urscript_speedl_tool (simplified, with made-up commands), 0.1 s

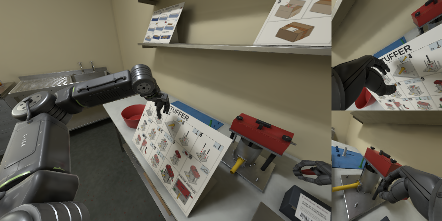R 494 414 237, -22 86 46, 25 -40 88, 13, tips 13 24 105, 20 49 105, 9 51 105, -9 36 47, -18 35 42. L -14 278 424, 0 100 -1, -50 -1 -87, 36, tips 13 -15 104, 20 -64 106, 5 -64 105, -8 -34 55, -18 -33 50. Base. Head 30 31. Camera 601, 0 52 85, 100 0 0

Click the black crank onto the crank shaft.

right: speedl(in_tool([-0.032, 0.038, -0.009, -0.01, 0.13, 0.39]), a=5)
right: rq_move(255)
right: set_thumb([0.000, 0.000, 0.000])
right: set_index([0.000, 0.000, 0.000])
right: set_middle([0.000, 0.000, 0.000])
right: set_ring([0.000, 0.000, 0.000])
right: set_little([0.000, 0.000, 0.000])
left: speedl(in_tool([0.000, 0.000, 0.000, 0.00, 0.00, 0.00]), a=5)
left: rq_move(139)
left: set_thumb([0.000, 0.000, 0.000])
left: set_index([0.000, 0.000, 0.000])
left: set_middle([0.000, 0.000, 0.000])
left: set_ring([0.000, 0.000, 0.000])
left: set_little([0.000, 0.000, 0.000])
set_base([0.000, 0.000, 0.00])
set_head([0.00, 0.00])
